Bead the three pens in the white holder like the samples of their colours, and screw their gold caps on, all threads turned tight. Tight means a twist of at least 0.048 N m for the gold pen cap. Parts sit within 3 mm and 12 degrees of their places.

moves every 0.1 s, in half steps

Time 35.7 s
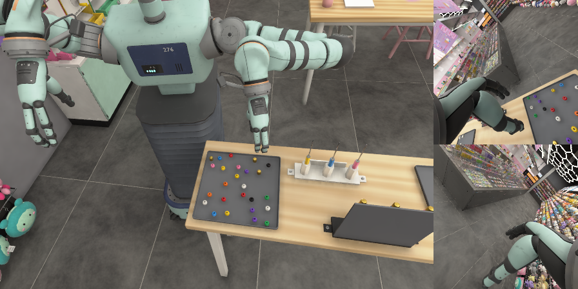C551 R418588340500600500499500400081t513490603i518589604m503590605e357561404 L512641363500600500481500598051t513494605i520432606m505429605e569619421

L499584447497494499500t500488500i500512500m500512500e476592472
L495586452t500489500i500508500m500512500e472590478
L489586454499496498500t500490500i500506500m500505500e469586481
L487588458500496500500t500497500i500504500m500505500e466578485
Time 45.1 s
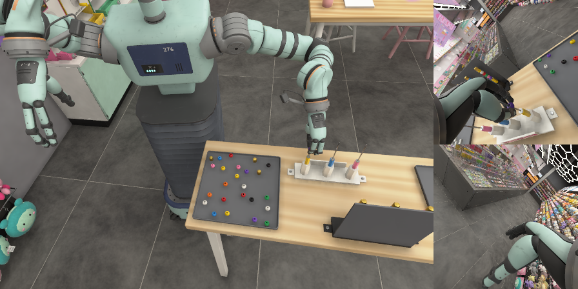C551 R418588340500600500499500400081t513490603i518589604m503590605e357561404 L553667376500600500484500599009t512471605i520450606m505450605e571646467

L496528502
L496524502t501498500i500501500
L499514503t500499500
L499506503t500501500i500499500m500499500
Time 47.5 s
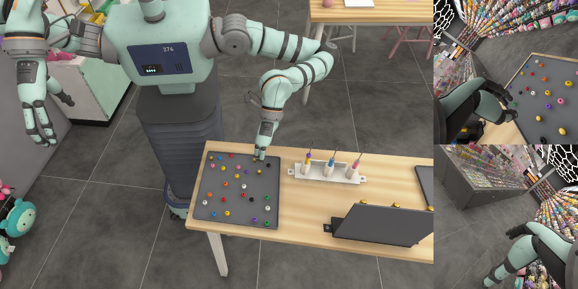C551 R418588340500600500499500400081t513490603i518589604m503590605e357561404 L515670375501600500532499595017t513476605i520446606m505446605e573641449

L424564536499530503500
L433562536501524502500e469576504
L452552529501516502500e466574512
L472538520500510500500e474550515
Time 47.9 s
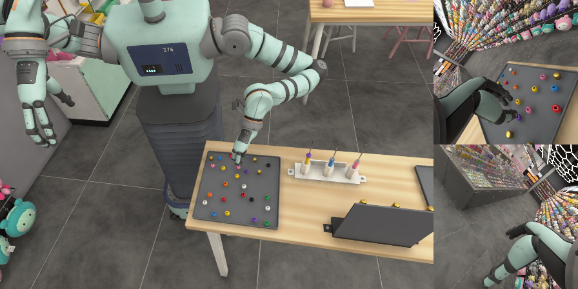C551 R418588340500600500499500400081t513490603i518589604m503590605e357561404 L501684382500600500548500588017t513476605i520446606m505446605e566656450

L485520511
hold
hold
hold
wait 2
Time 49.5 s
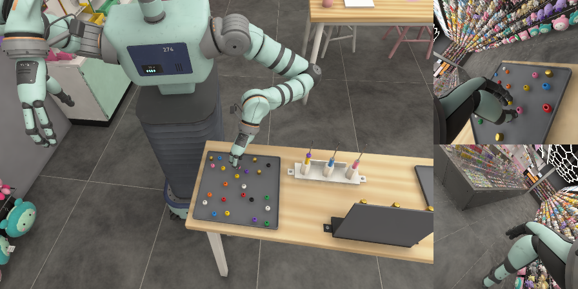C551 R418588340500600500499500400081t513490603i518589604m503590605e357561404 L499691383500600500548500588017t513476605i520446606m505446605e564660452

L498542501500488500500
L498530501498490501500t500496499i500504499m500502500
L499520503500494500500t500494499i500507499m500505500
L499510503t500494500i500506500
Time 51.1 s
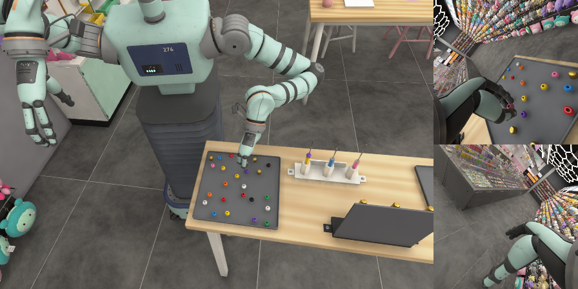C551 R418588340500600500499500400081t513490603i518589604m503590605e357561404 L506681378500600500534500594009t512472604i520451605m505450605e566658450

L561422465499474498500
L567426468499472498500e526440485
L570428476500470500500e522444496
L575430485500468500500e519446507
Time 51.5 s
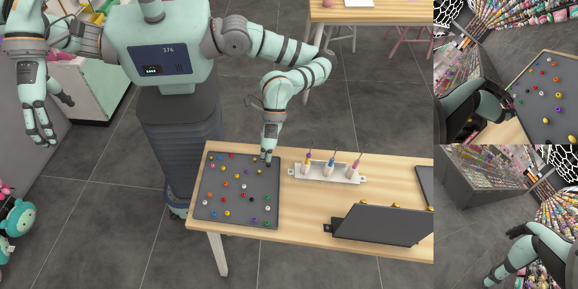C551 R418588340500600500499500400081t513490603i518589604m503590605e357561404 L522666371499600500512500599009t512472604i520451605m505450605e572644447

L578430492499470498500
L580434502499472498500
L582440510499472498500e510470531
L583448521499476498500e504490536
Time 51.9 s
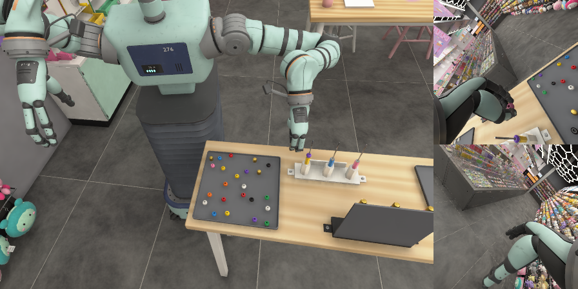C551 R418588340500600500499500400081t513490603i518589604m503590605e357561404 L540652371500600500491500600009t512472604i520451605m505450605e575635453

L580458529500482500500e499502536
L565474529502488499500
L543488526501494497500
L520496515
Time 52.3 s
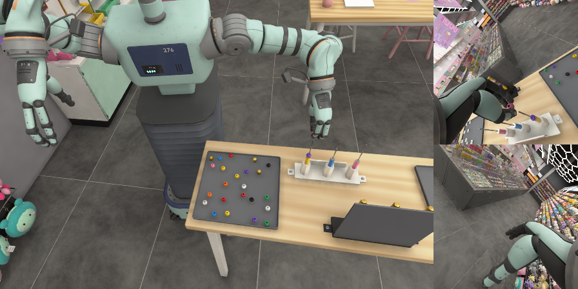C551 R418588340500600500499500400081t513490603i518589604m503590605e357562404 L553648376499600500483500599009t512472604i520451605m505450605e575636460

L505498506
L499498503
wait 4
L496496502
hold
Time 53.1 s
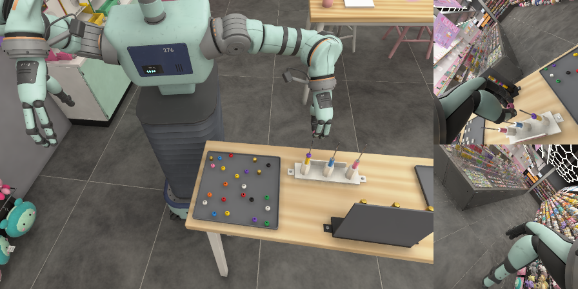C551 R418588340500600500499500400081t513490603i518589604m503590605e357562404 L553648376500600500483500599009t512472604i520451605m505450605e574637461

hold
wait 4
L496514502
L496528502
L498526501
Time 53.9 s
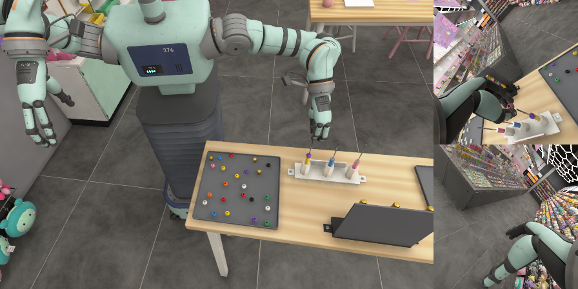C551 R418588340500600500499500400081t513490603i518589604m503590605e357562404 L553651376500600500484500599009t512472604i520451605m505450605e574639462

L498518501
L499514503
L499514503
L497526504e489528501
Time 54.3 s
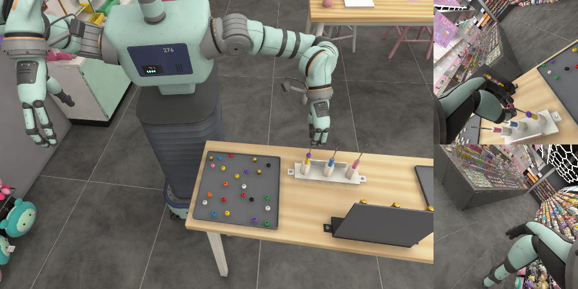C551 R418588340500600500499500400081t513490603i518589604m503590605e357562404 L553656376500600500484500599009t512472604i520451605m505450605e573642463

L497540504e484538503
L498542501e483538506
L499540503
L497534504
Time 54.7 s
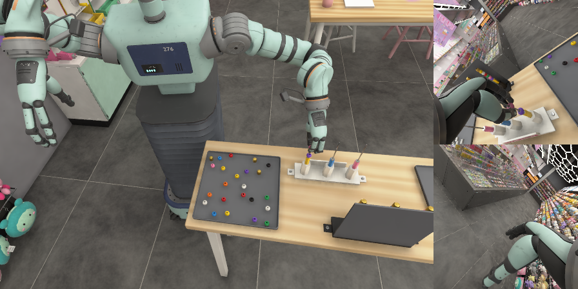C551 R418588340500600500499500400081t513490603i518589604m503590605e357561404 L553665376500600500484500599009t512472604i520451605m505450605e569650464

L497528504i500501500
L498518501t500499500
L498506501t500501500i500499500m500499500
L499498503t500502500m500498500
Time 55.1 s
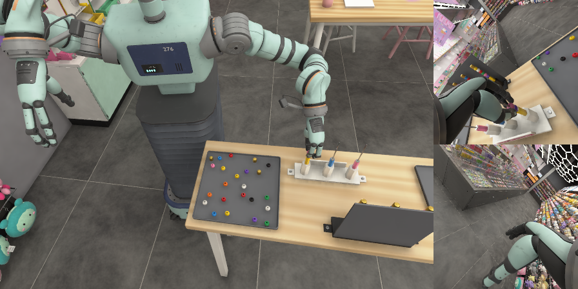C551 R418588340500600500499500400081t513490603i518589604m503590605e357561404 L553670376500600500484500599009t512473605i520451606m505450605e567654465

Lt500502500i500498500m500497500
Lt500503500i500497500m500497500
Lt500502500i500496500
L498492501m500498500
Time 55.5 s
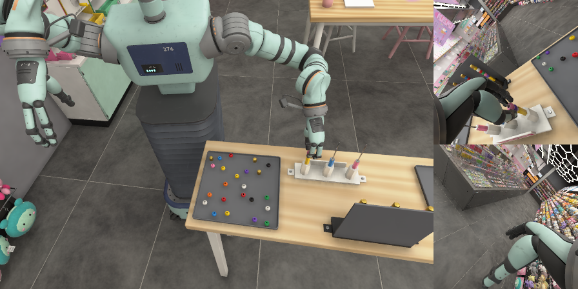C551 R418588340500600500499500400081t513490603i518589604m503590605e357561404 L553670376500600500484500599015t512476605i520448605m505447605e567654466

L498474501
L497450504i500499500
L497424504e525450482
L495410498
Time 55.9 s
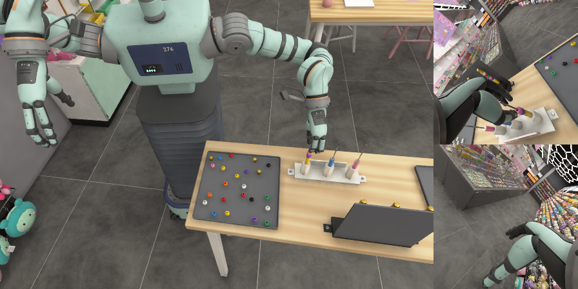C551 R418588340500600500499500400081t513490603i518589604m503590605e357561404 L553661376500600500483500599017t512476604i520446605m505446605e571647463

L482428475
L467462454
L456510444
L448548445e496502440
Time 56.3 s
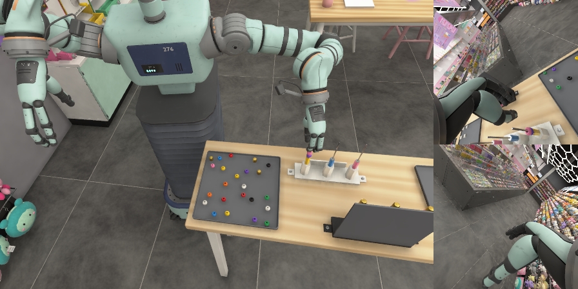C551 R418588340500600500499500400081t513490603i518589604m503590605e357561404 L547653368500600501483499599017t512476604i520446605m505446605e575634453

L442566452e488530442
L438570458498500501500e484540443
L435572466e477552447
L432572473498500501500e468566451
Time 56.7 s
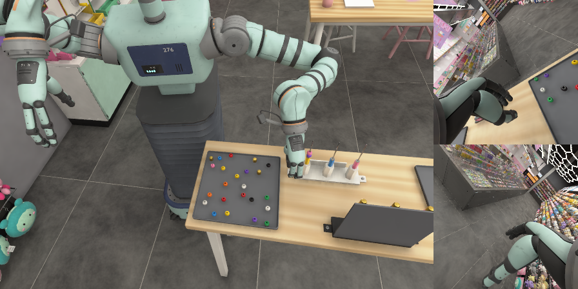C551 R418589340500600500499500400081t513490603i518589604m503590605e357561404 L536667359500600501483499598017t512476604i520446605m505446605e572641441

L432572479
L439570487
L455558495
L472540498
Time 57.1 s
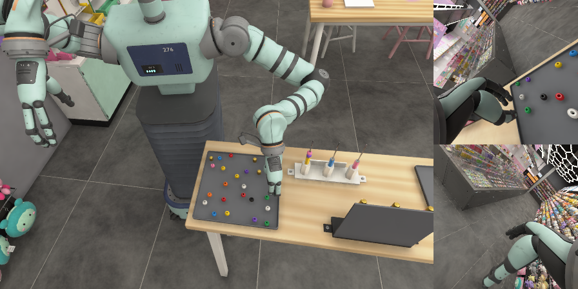C551 R418588340500600500499500400081t513490603i518589604m503590605e357561404 L522684354500600500483500599017t512476604i520446605m505446605e564654434

L487520502
L496504502
hold
hold
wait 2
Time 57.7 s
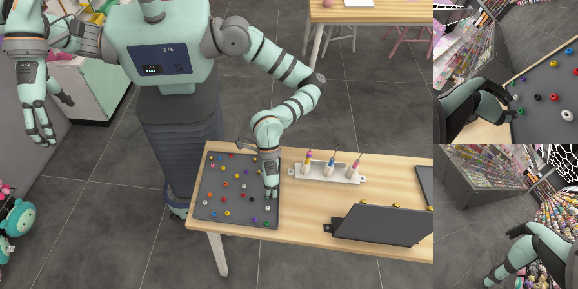C551 R418588340500600500499500400081t513490603i518589604m503590605e357561404 L520687354500600500483500599017t512476604i520446605m505446605e563656434

hold
hold
L499518503
L499540503
L500542500
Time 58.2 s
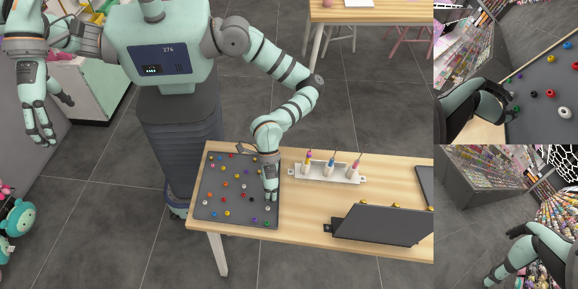C551 R418588340500600500499500400081t513490603i518589604m503590605e357561404 L520692354500600500483500599017t512476604i520446605m505446605e562659436

L500530500t501497500i500503500m500502500
L499518503t501495500i500505500m500504500
L497510504t500495500i500505500
Lt500495500i500505500m500504500
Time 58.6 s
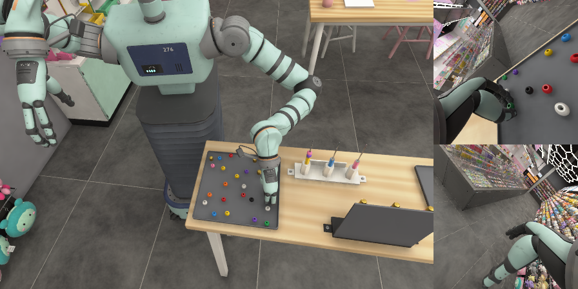C551 R418588340500600500499500400081t513490603i518589604m503590605e357561404 L520697354500600500483500599010t512472605i520450606m505449605e561661437

Lt500500499i500501500m500504501
Lt500501500m500504501
Lt500498499i499503499m500499500
hold
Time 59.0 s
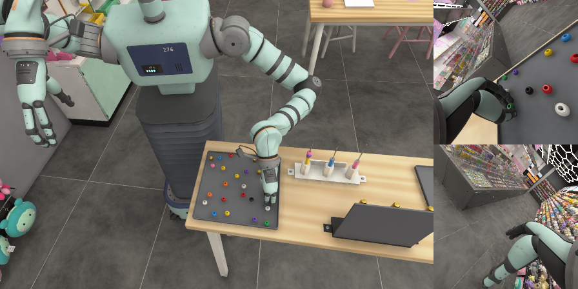C551 R418588340500600500499500400081t513490603i518589604m503590605e357561404 L520697354500600500483500599010t512473605i520450606m505452606e561661437

L499494503
L501486502i500502500
L504470503m500501500
L509452505
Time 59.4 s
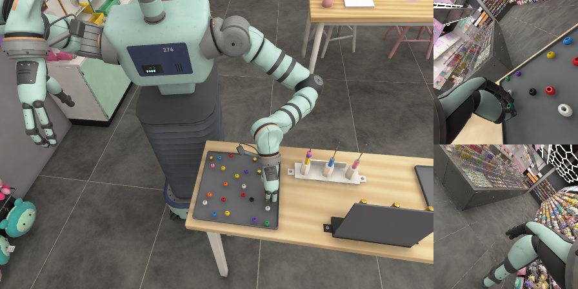C551 R418588340500600500499500400081t513490603i518589604m503590605e357561404 L521693354500600500483500599009t512472604i520451606m505449605e562660436

L523432507
L536418512
L547412515
L554412521
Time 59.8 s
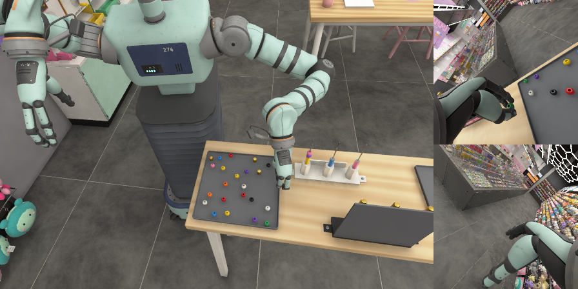C551 R418588340500600500499500400081t513490603i518589604m503590605e357561404 L530676356500600500483500599009t512472604i520451606m505450606e569648438

L555416527e530436535
L556418533e522446543
L555420541e519452549
L553424546e513464551
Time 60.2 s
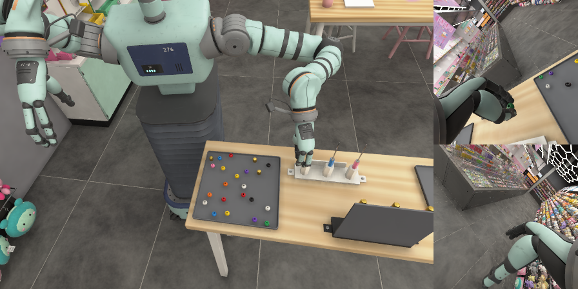C551 R418588340500600500499500400081t513490603i518589604m503590605e357561404 L543659364500600500483500599009t512472604i520451606m505450606e574635448

L549432552e507484552
L545440558
L536460552
L524480542
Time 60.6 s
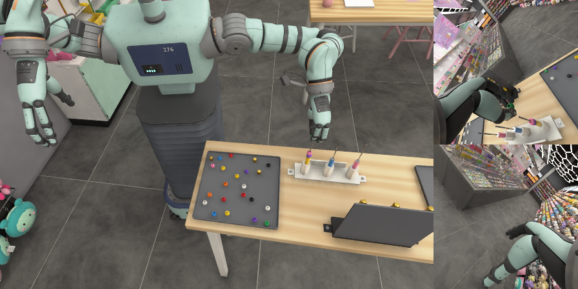C551 R418588340500600500499500400081t513490603i518589604m503590605e357561404 L551648374500600499483501599009t512472604i520451606m505450606e575633459

L511492524502500499500
L503496507
hold
hold
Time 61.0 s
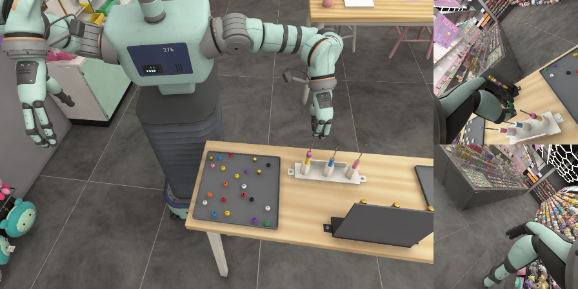C551 R418588340500600500499500400081t513490603i518589604m503590605e357561404 L553648376500600500483500599009t512472604i520451606m505450606e575634462

hold
hold
hold
hold
L496514502
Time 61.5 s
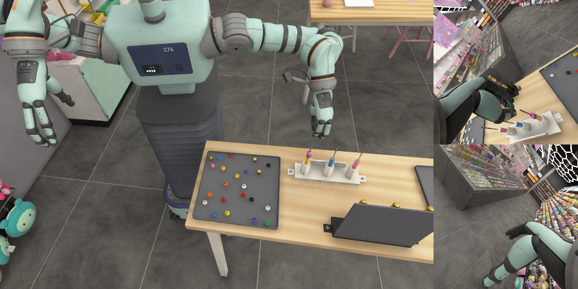C551 R418588340500600500499500400081t513490603i518589604m503590605e357561404 L553648376500600500483500599009t512472604i520451606m505450606e575634462

L496530502
L498526501
L498518501
L497514504
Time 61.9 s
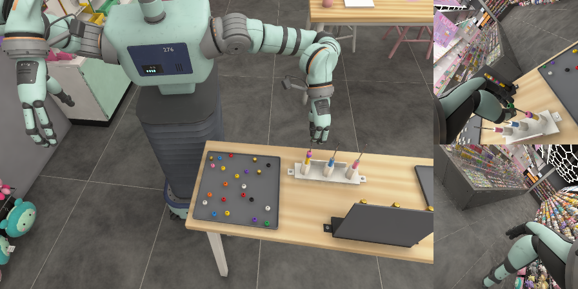C551 R418588340500600500499500400081t513490603i518589604m503590605e357561404 L553654376500600500483500599009t512472604i520451606m505450606e574638463

L497516504
L499530503e490534502
L499544503
L499546503
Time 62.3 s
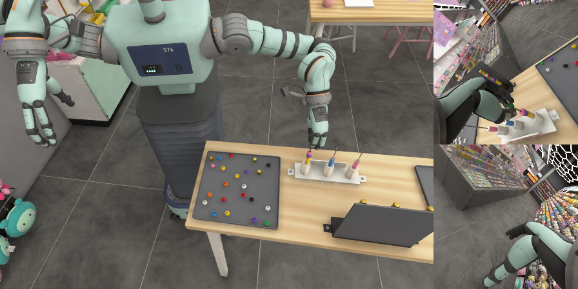C551 R418588340500600500499500400081t513490603i518589604m503590605e357562404 L553661376500600500483500599009t512472604i520451606m505450606e572645464

L498538501
L497522504t500499500i500501500
L497506504t500501500i500499500m500499500
Lt500502500i500498500m500498500
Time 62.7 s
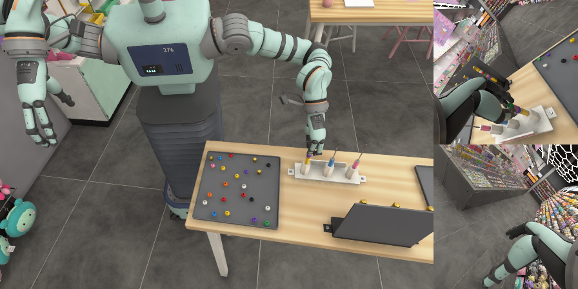C551 R418588340500600500499500400081t513490603i518589604m503590605e357561404 L553667376500600500483500599009t512473604i520451606m505450606e570649466

Lt500502500i500497500m500497500
Lt500503500i500497500m500497500
Li500495500m500497500
hold
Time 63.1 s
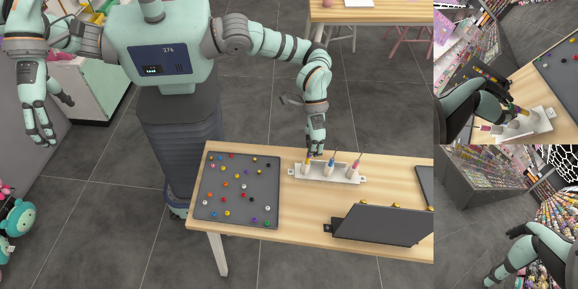C551 R418588340500600500499500400081t513490603i518589604m503590605e357561404 L553667376500600500483500599016t512475604i520448606m506446606e570649466

L498494501i500498499
L498474501t501500500
L496448502
L495422498
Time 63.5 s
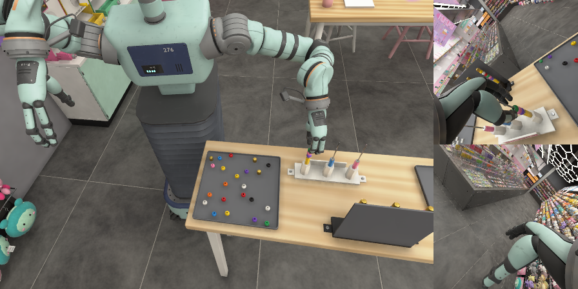C551 R418588340500600500499500400081t513490603i518589604m503590605e357561404 L553664376500600500483500599018t512476604i520446605m506445606e572645464

L490412489e522436467
L473442462
L454480435
L443516427
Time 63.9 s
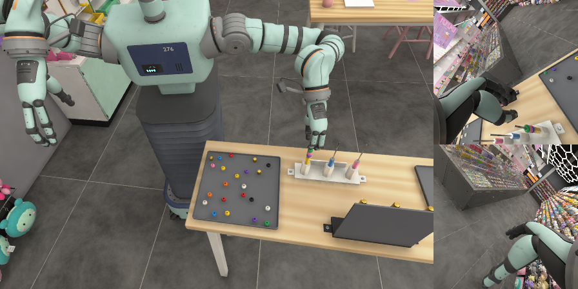C551 R418588341500600500499500400081t513490603i518589604m503590605e357561404 L547651368500600501483499599018t513476604i520446605m506445606e576630453

L438540434e495480425
L430552447e489514426
L423556459e479542424
L418558472
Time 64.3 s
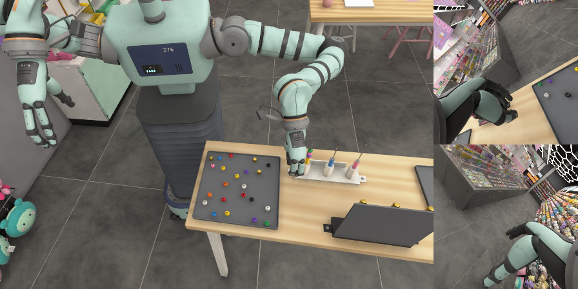C551 R418589340500600500499500400081t513490603i518589604m503590605e357561404 L535660356500600501483499598018t513476604i520446605m506445606e573630437

L413558484
L412560495498500501500
L411560504
L417558513
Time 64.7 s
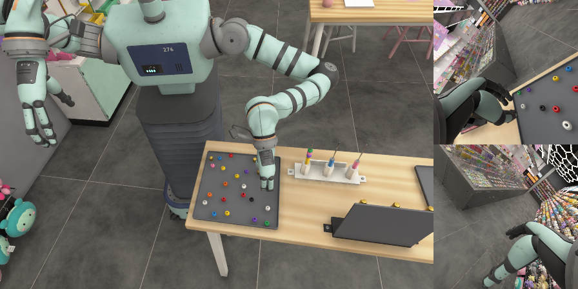C551 R418588340500600500499500400081t513490603i518589604m503590605e357561404 L514675354500600500483500598018t513476604i520446605m506445606e566643425

L427556519
L447546519
L467534514
L484518508
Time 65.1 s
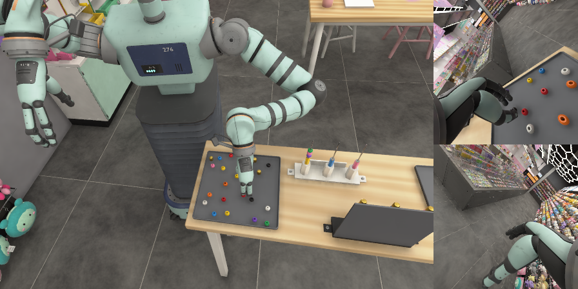C551 R418588340500600500499500400081t513490603i518589604m503590605e357561404 L502686357500600500483500598018t513476604i520446605m506445606e560654422

hold
hold
hold
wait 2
L501496502
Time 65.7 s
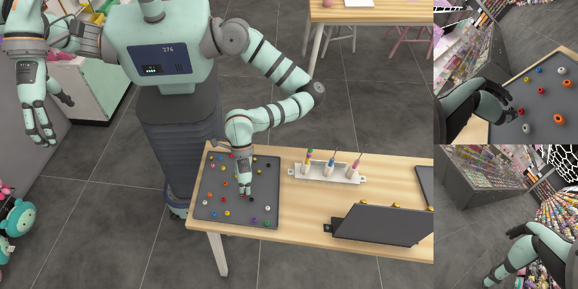C551 R418588340500600500499500400081t513490603i518589604m503590605e357561404 L502687357500600500483500599018t513476604i520446605m506445606e559654422

hold
hold
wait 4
L500520500
L501540502
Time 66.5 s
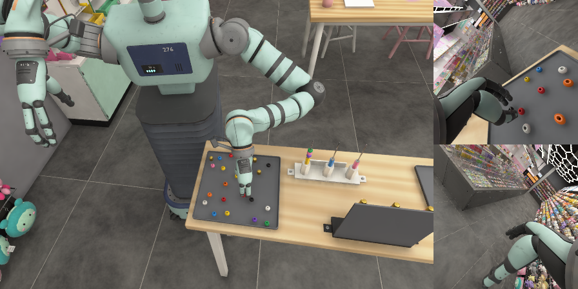C551 R418588340500600500499500400081t513490603i518589604m503590605e357561404 L502689357500600500483500599018t513476604i520446605m506445606e559655423

L499540503
L499532503t500497500i500502500m500504500
L499520503t500495500i500504500m500506500
L498508501
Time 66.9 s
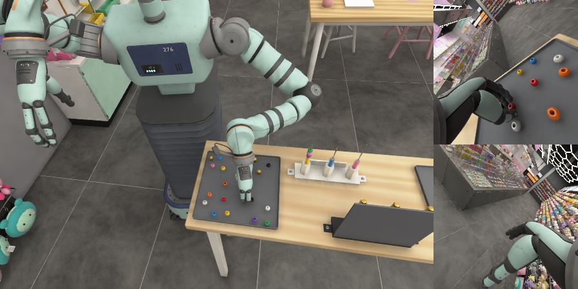C551 R418588340500600500499500400081t513490603i518589604m503590605e357561404 L502697357500600500483500599014t513474604i520447605m506448606e558659425

L498502501t500496500i500504500m500506499
Lt500499500i500505500m500506500
Li499500500m500502500
hold
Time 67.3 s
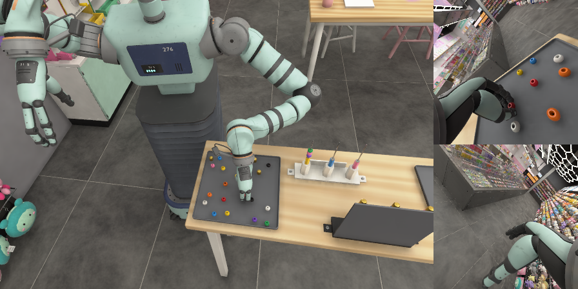C551 R418588340500600500499500400081t513490603i518589604m503590605e357561404 L502697357500600500483500599009t513473605i521450606m506452606e558659425

Lt500498499m500499499
L499496503
L499488503i500501500
L504470500
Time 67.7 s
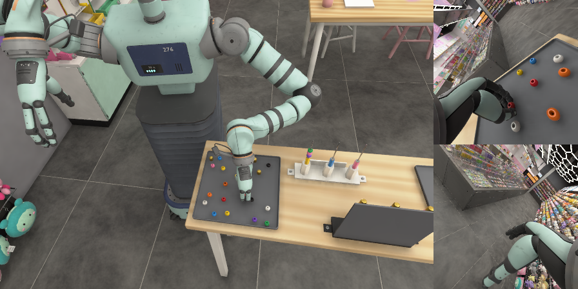C551 R418588340500600500499500400081t513490603i518589604m503590605e357561404 L502696357500600500483500599010t513472604i520448605m506451605e558659425

L514452498
L533434495
L550422494
L565420496
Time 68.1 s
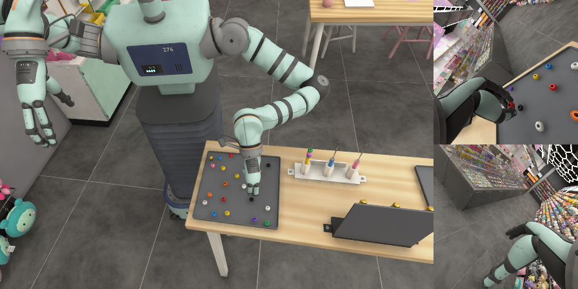C551 R418588340500600500499500400081t513490603i518589604m503590605e357561404 L509683355500600500483500599009t513472604i520449606m506451605e564649425

L572424499
L575426504e537432540
L577426512e535430550
L575430522e529426557
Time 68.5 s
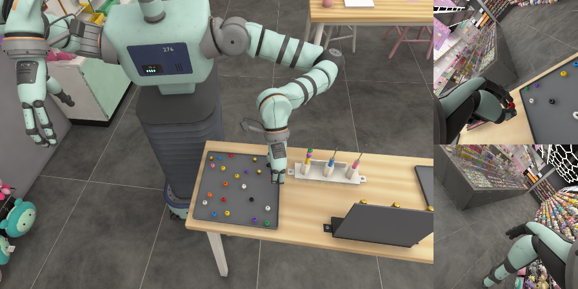C551 R418588340500600500499500400081t513490603i518589604m503590605e357561404 L526667356500600500483500599009t513472604i520449606m506451605e572633434

L573432532e522428565
L571434542e516452572
L566438551e508492569
L562448557500502500500e503524572
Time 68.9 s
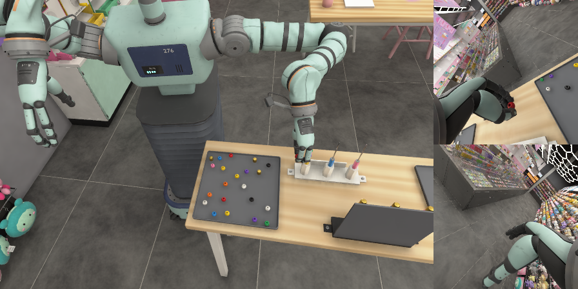C551 R418589341500600500499500400081t513490603i518589604m503590605e357562404 L542654364500600500483500599009t513472604i520449606m506451605e576624450

L559456563e498534565
L546474560501498497500
L530488545
L515494522
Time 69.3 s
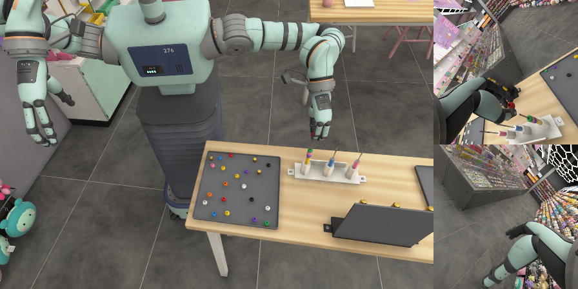C551 R418588341500600500499500400081t513490603i518589604m503590605e357562404 L552648376500600499484501599009t513472604i520449606m506451605e576631463

L504498509
hold
hold
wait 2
L496498502
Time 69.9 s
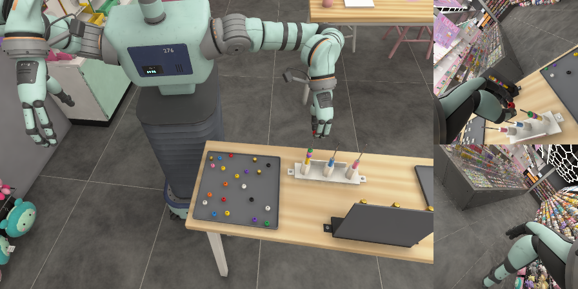C551 R418588340500600500499500400081t513490603i518589604m503590605e357562404 L553648376500600500483500599009t513472604i520449606m506451605e575631463

hold
L496496502
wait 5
L499514503
L501528502
